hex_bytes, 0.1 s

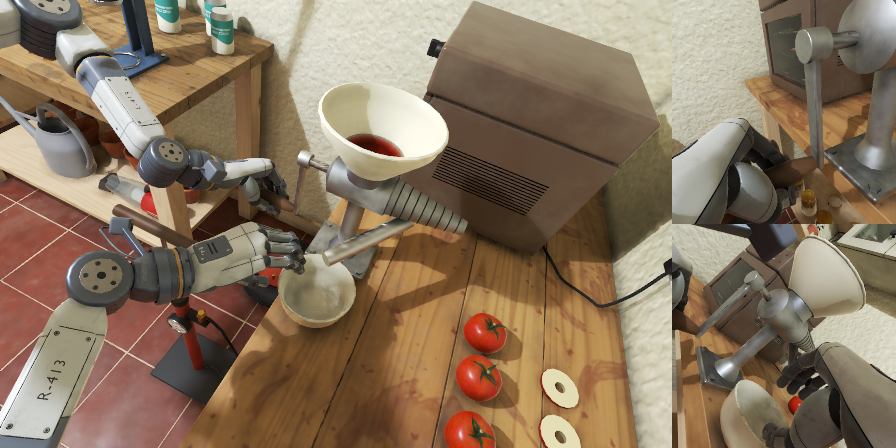R -9 454 305, 60 77 20, 62 -61 49, 40, tips 15 19 124, 21 74 125, 4 75 125, -12 75 122, -27 77 110. L -18 516 490, 59 80 -11, -52 27 -81, 1, tips 15 -36 123, 20 -54 125, 4 -49 123, -12 -48 121, -28 -50 109. Camera 1421, 13 74 66, 98 -18 0

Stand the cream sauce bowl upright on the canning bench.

8077AF817844835878949800800800800800800800800800800800800800800800800800800800800800FFF800800800800800800800800800800800800800800800
